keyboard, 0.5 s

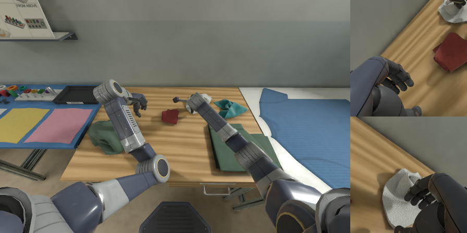R 112 560 563, 5 98 18, 18 -18 97, 45, tips 15 16 124, 21 77 125, 4 76 125, -13 77 122, -28 79 109. L -171 462 436, 0 100 2, -27 2 -96, 35, tips 15 -22 124, 21 -72 125, 4 -72 125, -13 -72 122, -27 -74 110. Base. Head 0 49. Camera 726, 0 75 66, 100 0 0

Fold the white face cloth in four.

R> a8 r5 i4 e17 l2 ring 0 1 0
